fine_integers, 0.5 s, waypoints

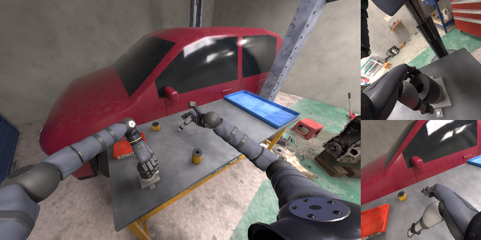R 623 -229 220, 39 60 -70, 84 -54 0, 96, tips 15 -12 123, 21 106 124, 4 106 125, -13 107 122, -28 104 102. L 501 15 104, -1 0 -100, 93 37 -1, 91, tips 15 6 124, 21 -100 126, 4 -100 125, -13 -100 122, -28 -100 105. Base. Camera 131 -31 657, 73 -29 -62, -36 -93 0
62267,-22905,22049,-22806,-12422,-9619,9600,1499,-1205,12306,2112,10566,12424,395,10633,12532,-1255,10668,12163,-2814,10436,10223,50122,1494,10388,-17659,-25945,106,9114,1503,641,12423,2082,-9981,12554,382,-9965,12539,-1265,-10015,12202,-2751,-9996,10465,0,0,0

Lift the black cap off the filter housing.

62254,-22919,22066,-22798,-12424,-9621,9600,1492,-1200,12307,2112,10562,12425,393,10631,12533,-1256,10666,12164,-2815,10434,10224,50258,1458,10399,-21198,-23116,-14,8936,1498,326,12426,2082,-9778,12555,383,-9724,12538,-1265,-9824,12201,-2747,-9855,10527,-1,0,-5
